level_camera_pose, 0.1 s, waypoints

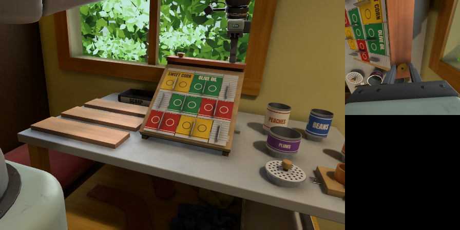R 207 75 803, 10 98 16, 22 -18 96, 35. Base. Camera 326, 2 34 94, 100 -6 0
R552519451510598516522482596035 B500500500

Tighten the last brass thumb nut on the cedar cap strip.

R552519451511598516474487596035
